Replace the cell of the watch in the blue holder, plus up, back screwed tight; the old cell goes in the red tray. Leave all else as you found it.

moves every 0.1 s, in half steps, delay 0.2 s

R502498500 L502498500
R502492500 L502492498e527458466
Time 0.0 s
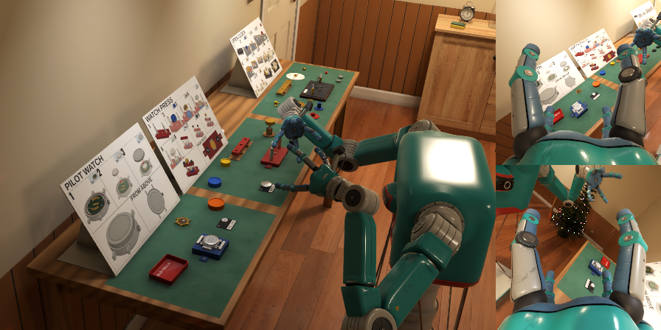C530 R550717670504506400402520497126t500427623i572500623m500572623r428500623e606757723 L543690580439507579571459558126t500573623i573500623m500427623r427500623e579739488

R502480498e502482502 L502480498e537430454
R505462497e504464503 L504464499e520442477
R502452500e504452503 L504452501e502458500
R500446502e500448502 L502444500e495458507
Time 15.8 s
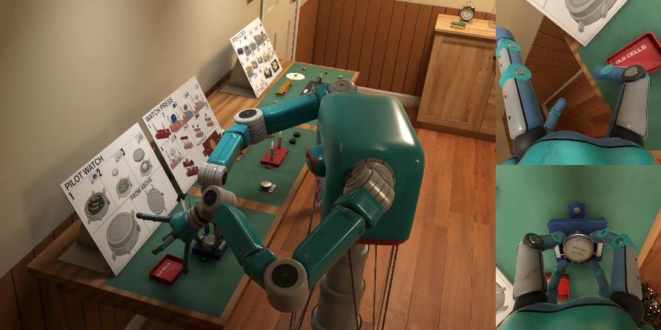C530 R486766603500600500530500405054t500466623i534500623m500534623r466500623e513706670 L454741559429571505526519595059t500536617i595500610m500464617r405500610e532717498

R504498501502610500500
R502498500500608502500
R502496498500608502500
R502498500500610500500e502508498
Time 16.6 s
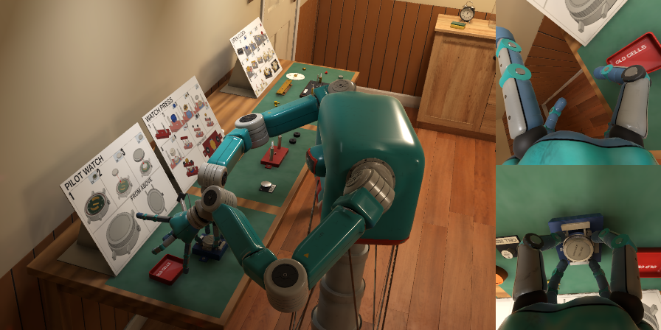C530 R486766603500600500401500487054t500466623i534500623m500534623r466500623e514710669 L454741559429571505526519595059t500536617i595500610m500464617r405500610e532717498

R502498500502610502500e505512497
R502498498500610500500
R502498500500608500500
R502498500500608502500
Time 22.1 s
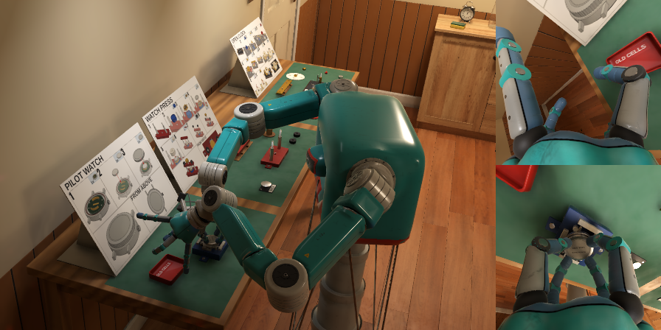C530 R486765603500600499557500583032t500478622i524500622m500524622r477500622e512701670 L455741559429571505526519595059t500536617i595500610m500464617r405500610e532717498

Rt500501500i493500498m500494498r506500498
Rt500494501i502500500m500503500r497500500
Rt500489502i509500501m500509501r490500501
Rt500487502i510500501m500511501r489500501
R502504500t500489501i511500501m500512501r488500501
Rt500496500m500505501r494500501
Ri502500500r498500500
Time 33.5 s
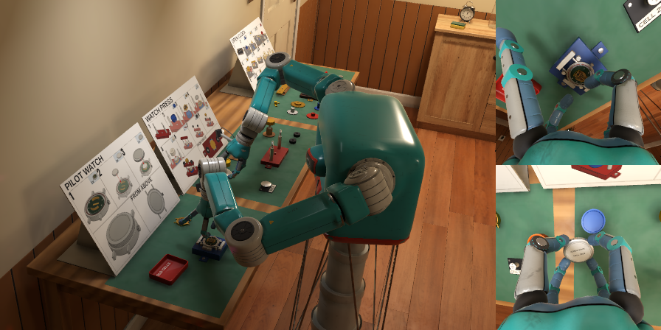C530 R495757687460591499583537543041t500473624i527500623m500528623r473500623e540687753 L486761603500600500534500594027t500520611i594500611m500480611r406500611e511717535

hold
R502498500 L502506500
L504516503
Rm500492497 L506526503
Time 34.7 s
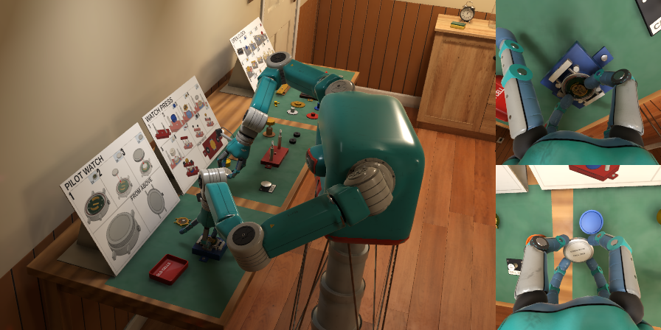C530 R495757687460592499583537542041t500473624i527500623m500527623r473500623e540687753 L486770603500600500534500594027t500520611i594500611m500480611r406500611e512721536

Lt500495500i502500498m500505500r498500498
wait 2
Lt500497501m500504501
Lt500497501m500504501
Lt500502501m500502501
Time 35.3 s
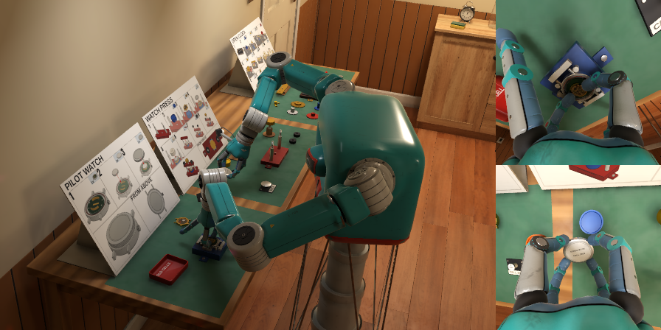C530 R495757687460592499583537542041t500473624i527500623m500527623r473500623e540687753 L486770603500600500534500594017t500515610i593500611m500485611r407500611e512721536

Lt500500499i502500498m500503498r498500498
Lt500498497i499500500m500505496r501500500
Li497500502m500504497r503500502
Lt500496499i496500503m500504498r504500503
hold
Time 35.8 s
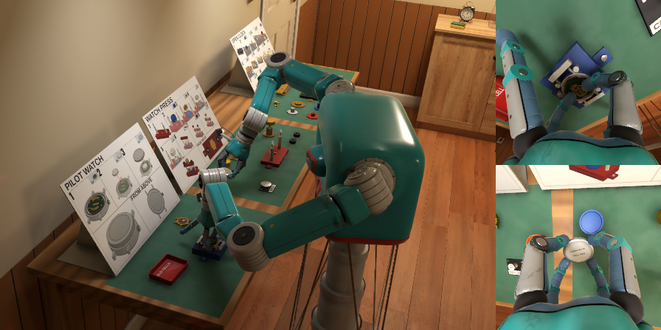C530 R495757687460592499583537542041t500473624i527500623m500527623r473500623e540687753 L486770603500600500534500594016t500515610i592500613m500486610r409500613e512721536

Li499500500r501500500
Lm500505498
hold
hold
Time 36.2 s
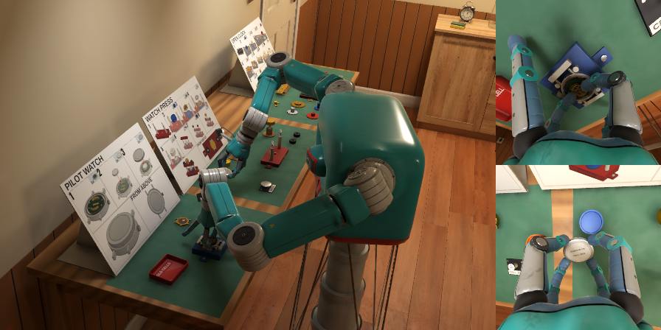C530 R495757687460592499583537542041t500473624i527500623m500527623r473500623e540687753 L486770604500600500534500594015t500515611i585500617m500486611r415500617e512721536

L500494498
Ri494500499m500493498 L500484498
L498468498
L493458493
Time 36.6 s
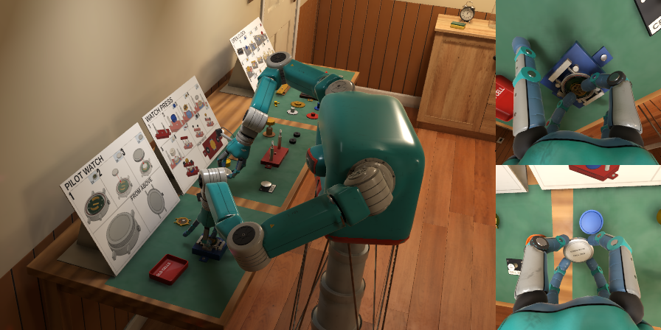C530 R495757687460592499583537542041t500473624i527500623m500527623r473500623e540687753 L486769603500600500534500594015t500515611i583500619m500486611r417500619e512721536

L476470473
L458486454
L444498441
L438502438
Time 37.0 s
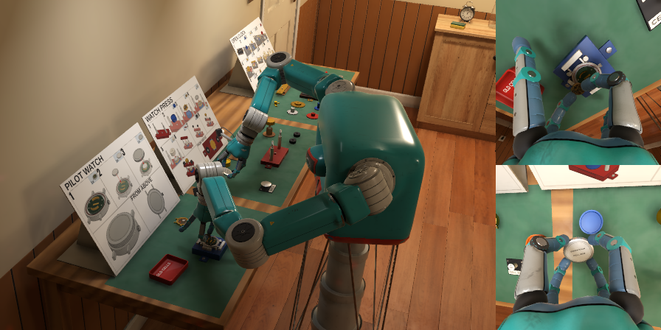C530 R495757687460592499583537542041t500473624i528500624m500528623r473500623e540687753 L481763598500600500534500594015t500515611i583500619m500486611r417500619e511716532

L439504436
L442504439
L449502444
L458500454e501498492
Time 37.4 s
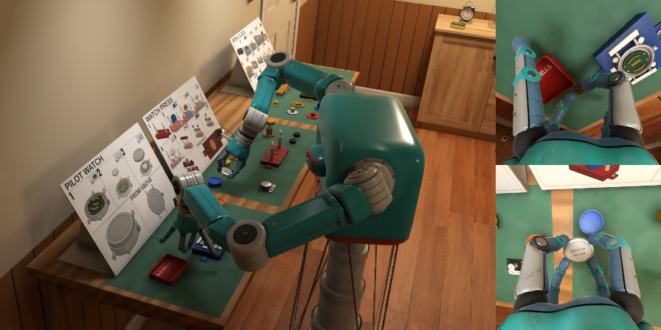C530 R495757687460592499583537542041t500473624i528500624m500528623r473500623e540687753 L468764584500600500534500594015t500515611i583500619m500486611r417500619e512713526

L468500466
L478502478
L490498488
Lt500496497i503500498m500506497r497500498
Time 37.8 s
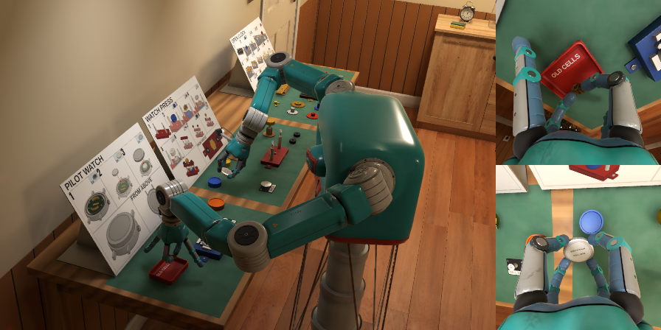C530 R495757687460592499583537542041t500473624i528500624m500528623r473500623e540687753 L460765576500600500534500594015t500515611i583500619m500486611r417500619e512713525

hold
hold
hold
L496510501
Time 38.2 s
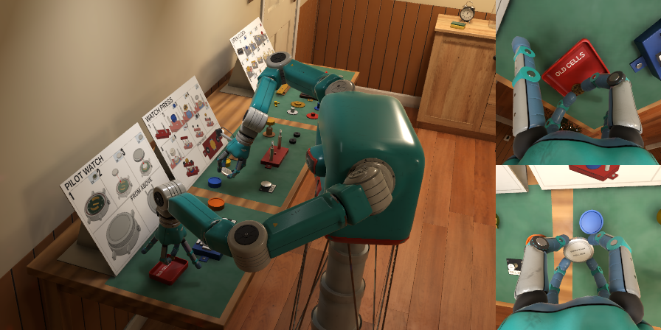C530 R495757687460592499583537542041t500473624i528500624m500528623r473500623e540687753 L460765576500600500534500594015t500514611i584500618m500486611r416500618e512712525

L489524502
L491536502
L496540501
L500532500
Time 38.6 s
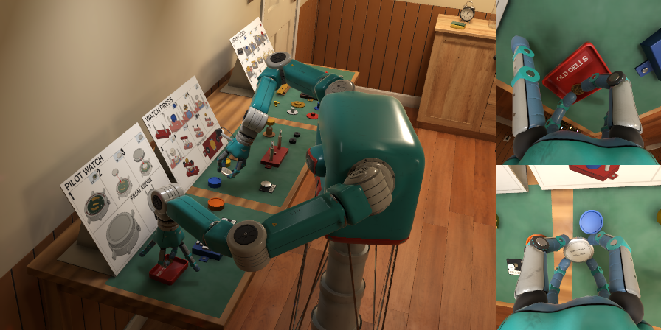C530 R495757687460592499583537542041t500473624i528500624m500528623r473500623e540687753 L458770576500600500534500594015t500514611i584500618m500486612r416500618e512714527

L502518500
L502506500
hold
hold
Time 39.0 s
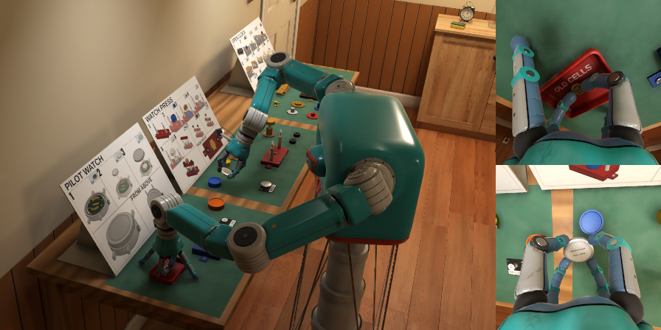C530 R495757687460592499583537542041t500473624i528500624m500528623r473500623e540687753 L457775576500600500534500594015t500514611i584500618m500486612r416500618e512716528

Lt500497498m500505497
Lt500499499i501500500m500502499r499500500
Lt500501500m500499500
Lt500502500m500498500
Lt500504500m500496500
Lt500504500i504500497m500494500r496500497
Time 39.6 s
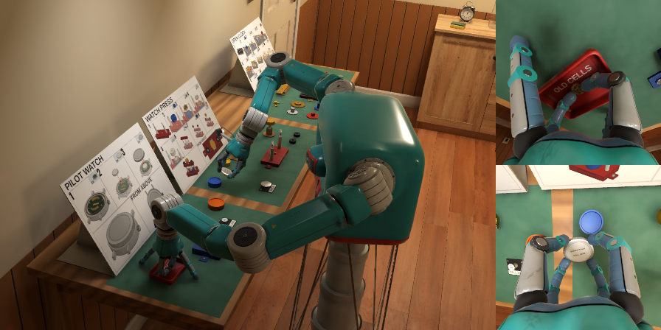C530 R495757687460592499583537542041t500473624i528500624m500528623r473500623e540687753 L457775576500600500534500594016t500515611i584500618m500486611r416500618e512716528

Li508500494r492500494
Li509500493m500497500r491500493
Ri493500497 Lt500501500i508500494r492500494
L502488498
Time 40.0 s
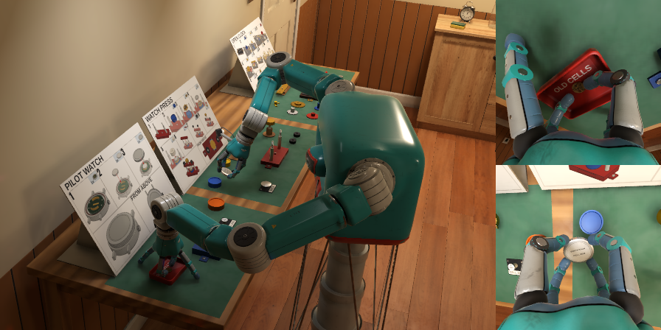C530 R495757687460592499583537542041t500473624i528500624m500528623r473500623e540687753 L457775576500600500534500594025t500519611i590500613m500481611r410500613e512716528

L502476498i503500497r497500497
L502456500
L505442507i501500499r499500499
Rt500506498i493500498r507500498 L524444537
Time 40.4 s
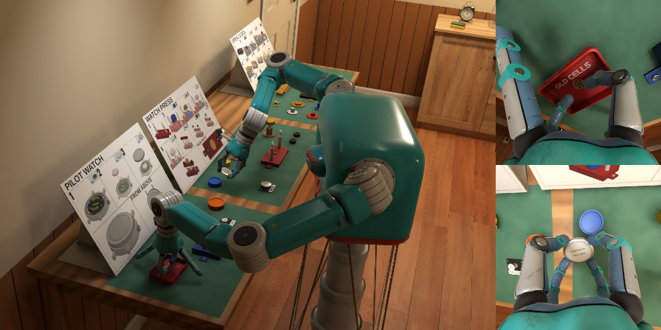C530 R495757687460592499583537542041t500473624i527500623m500528623r473500623e540687753 L458771576500600500534500594026t500519611i594500610m500480611r406500610e512714527

Rt500507498i492500498m501492498 L543456567i502500498r498500498
Rt500507497m501491497r508500497 L556476583i503500497r497500497
Ri491500497 L561490590
L562496595i502500498r498500498e494520554
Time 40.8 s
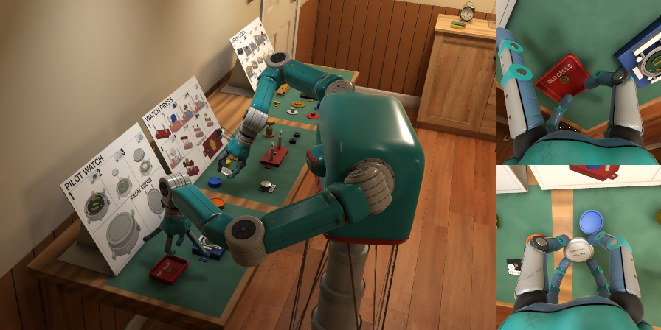C530 R495757687460592499583537542041t500473624i527500623m500528623r473500623e540687753 L465762588500600500534500594026t500520611i593500611m500480611r407500611e510712531

Rm501491497 L562498595
R502496500 L564498595
L562498593i502500498r498500498
L562498593
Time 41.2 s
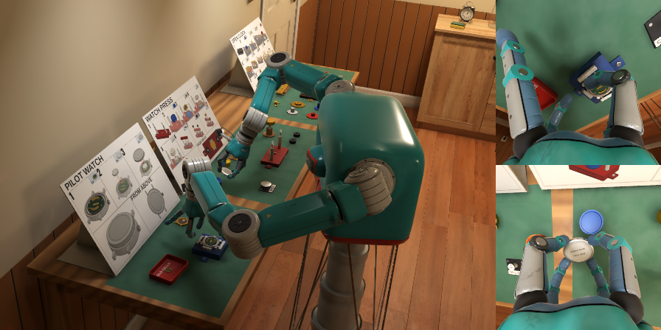C530 R495757687460592499583537542041t500473623i527500623m500528623r473500623e540687753 L479762609500600500534500594026t500520611i593500612m500480611r407500612e508715543

L562502593i502500498r498500498
L556508583i502500498r496500496
L546512569i502500498e513516559
L533510551i502500498
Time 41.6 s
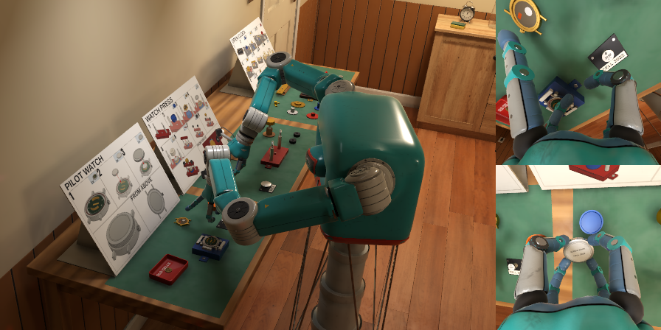C530 R495757687460592499583537542041t500473623i527500623m500528623r473500623e540687753 L491763629500600500534500594026t500520611i591500613m500480611r408500613e509717559

L524508533
L511504516
L505500505i504500497
hold
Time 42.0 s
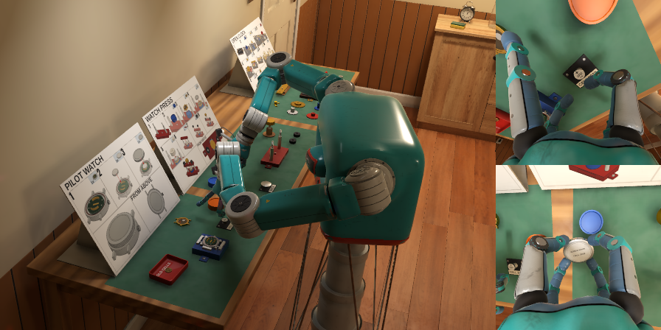C530 R495757687460592499583537542041t500473623i527500623m500528623r473500623e540687753 L496765637500600500534500594026t500520611i590500614m500480611r408500612e511718566

hold
Li503500497
Li503500497
Li503500497
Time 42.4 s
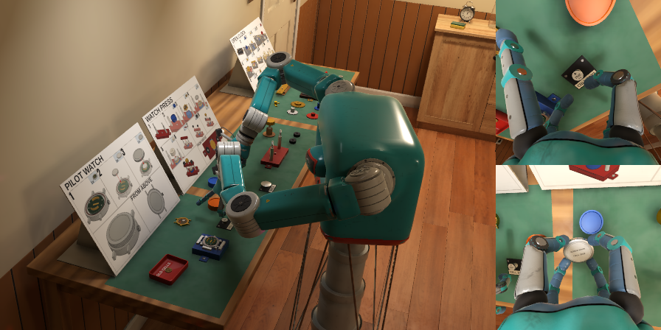C530 R495757687460592499583537542041t500473623i527500623m500528623r473500623e540687753 L496765637500600500534500594026t500520611i593500612m500480611r408500612e511718566

Li502500498
L502500500t500501501m500499500
L500512502
L498526502t500501500i502500498
L498532502i502500498
L500532502i502500498
L502522502
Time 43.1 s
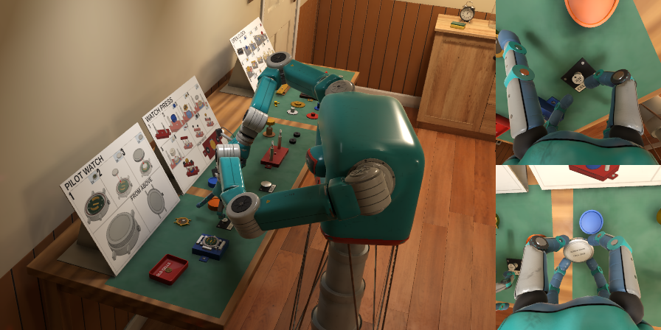C530 R495757687460592499583537542041t500473623i527500623m500528623r473500623e540687753 L496769637500600500534500594028t500520612i592500613m500480612r408500612e511720566

L502512500
L502504500i504500497
hold
hold
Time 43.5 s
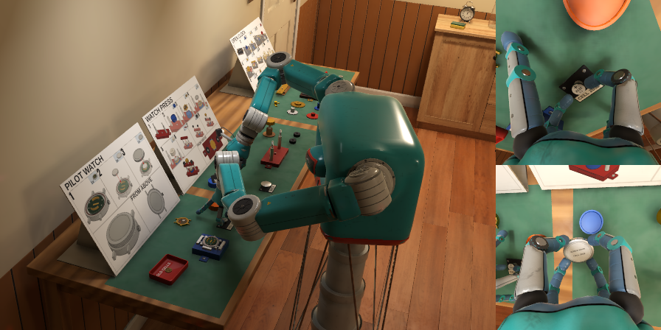C530 R495757687460592499583537542041t500473623i527500623m500528623r473500623e540687753 L496774637500600500534500594028t500521611i590500614m500479612r408500612e513722567

Lt500496500i505500496m500505499
Rt500507498i491501498m501490497r508501498 Lt500495500
Lm500505500
Lt500496500m500505500
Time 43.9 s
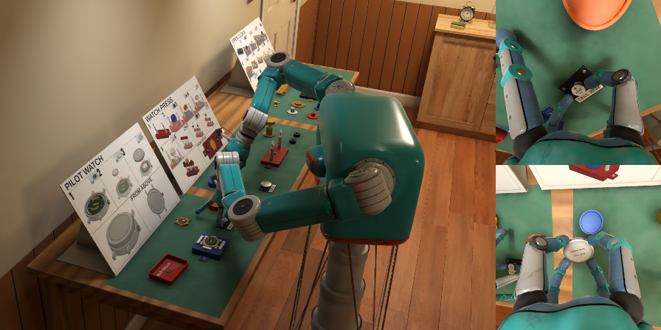C530 R495757687460592499583537542041t500473623i527500623m500528623r473500623e540687753 L496774637500600500534500594025t500519611i594500610m500481611r408500612e513722567

Lt500496500m500505500
Lm500505500
Lt500500499i501500499m500502498
Lt500498498i499500501m500506496r498500499
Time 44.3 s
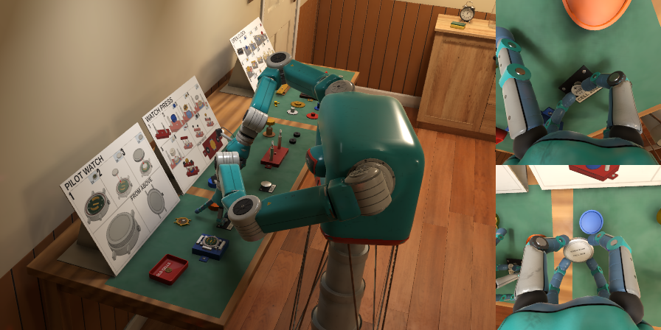C530 R495757687460592499583537542041t500473623i527500623m500527623r473500623e540687753 L496774637500600500534500594016t500515611i595500610m500485612r408500612e512722567

Lt500498497i496500503r501500501
Lt500496498i494500504r503500502
Li494500504r505500504
Li495500504
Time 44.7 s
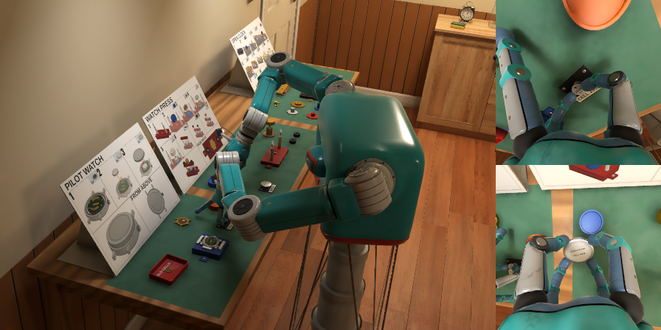C530 R495757687460592499583537542041t500473623i527500623m500527623r473500623e540687753 L496774637500600500534500594015t500515611i593500612m500486611r407500612e512722567

Li494500504r505500503
Lr502500502
hold
Li496500502r503500502
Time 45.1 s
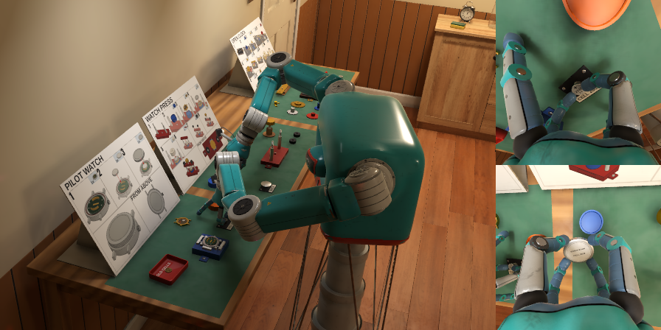C530 R495757687460592499583537542041t500473623i527500623m500527623r473500623e540687753 L496774637500600500534500594015t500515611i586500616m500486611r413500616e512722567

L500492498i496500502r503500502
L500482498
L502466500
Ri491501497m501490497r508501498 L500454498
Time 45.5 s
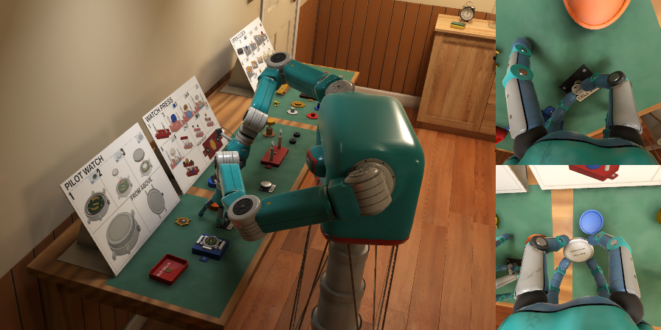C530 R495757687460592499583537542041t500473623i527500623m500527623r473500623e540687753 L496773637500600500534500594015t500515611i581500619m500486611r416500618e512721566

Ri491501497m501490497r508501498 L495450481
Ri491501497m501490497r508501498 L491452462
Ri491501497m501490497r508501497 L483468438e492498444
Ri491501497m501490497r508501497 L478488421e497508428
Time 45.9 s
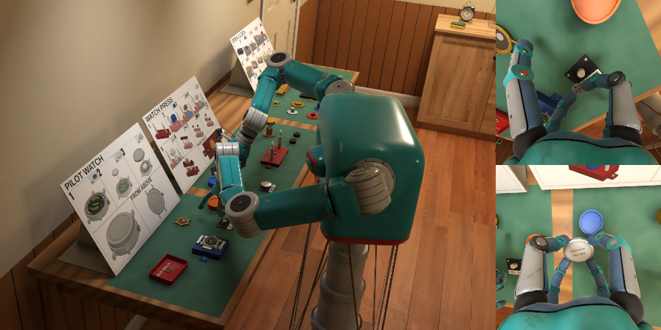C530 R495757687460592499583537542041t500473623i527500623m500527623r473500623e540687753 L495764634500600500534500594015t500515611i580500620m500486611r416500618e510718565

Ri491501497m501490497r508501497 L478498411
Ri491501497m501490497r508501498 L477498412
Ri491501497m501490497r508501498 L480498423
Ri491501497m501490497r508501498 L485498438
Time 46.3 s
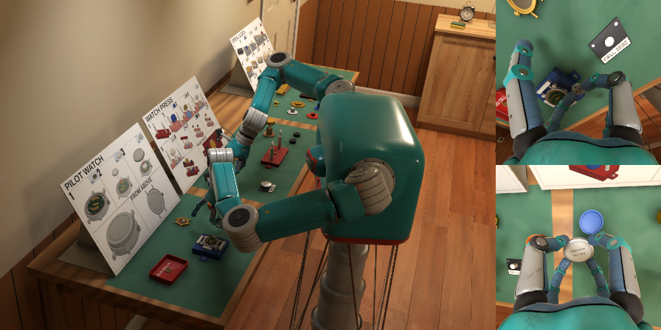C530 R495757687460592499583537542041t500473623i527500623m500527623r473500623e540687753 L489762615500600500534500594015t500515611i580500620m500486611r416500618e509718545

Ri491501497m501490497 L490498453
Ri491501497m501490497r508501497 L492498468
Ri491501497m501490497r508501497 L495496483
Ri491501497m501490497r508501497
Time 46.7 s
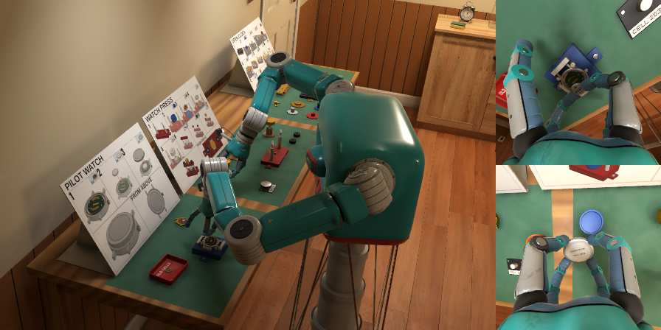C530 R495757687460592499583537542041t500473623i527500623m500527623r473500623e540687753 L487762604500600500534500594015t500515611i580500620m500486611r416500618e510717536

Ri491501497m501490497r508501498
Ri491501497m501490497r508501498 L502498500
Ri491501497m501490497r508501498
Ri491501497m501490497r508501498
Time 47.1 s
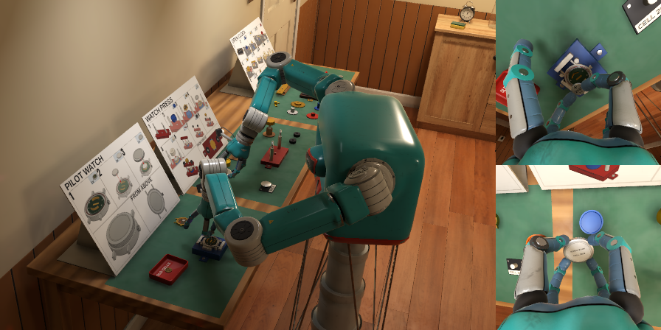C530 R495757687460592499583537542041t500473623i527500623m500527623r473500623e540687753 L486762603500600500534500594015t500515611i580500620m500486611r416500618e510717535

Ri491501497m501490497r508501497
Ri491501497m501490497r508501497
Rt500506498i491501497m501490497r508501497 L502500500
Ri491501497m501490497r508501498 L502512500
Ri491501497m501490497r508501498 L504524499
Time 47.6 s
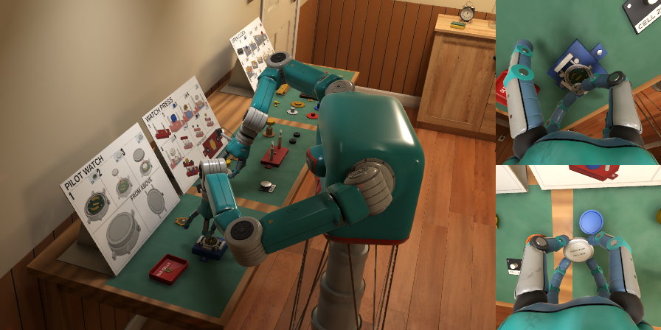C530 R495757687460592499583537542041t500473623i527500623m500527623r473500623e540687753 L486762603500600500534500594015t500515611i580500620m500486611r416500618e510717535

Ri491501497m501490497r508501498 L504528499
Ri491501497m501490497r508501498 L504526499
Ri491501497m501490497 L502516500
Ri491501497m501490497r508501497 L500508500
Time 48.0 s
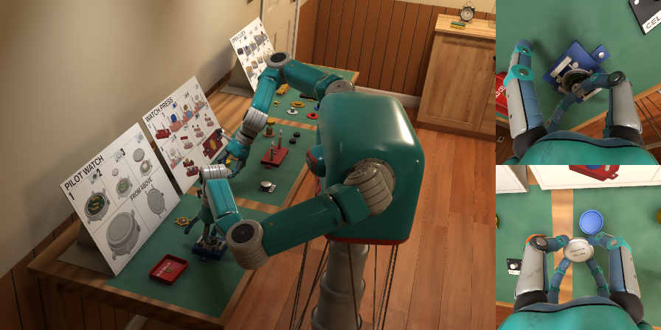C530 R495757687460592499583537542041t500473623i527500623m500527623r473500623e540687753 L487768603500600500534500594015t500515611i580500620m500486611r416500618e512720535

Ri491501497m501490497r508501497 L500504500
Ri491501497m501490497r508501497 L500502500
Ri491501497m501490497r508501498 L498502502
Ri491501497m501490497r508501498 L498502502
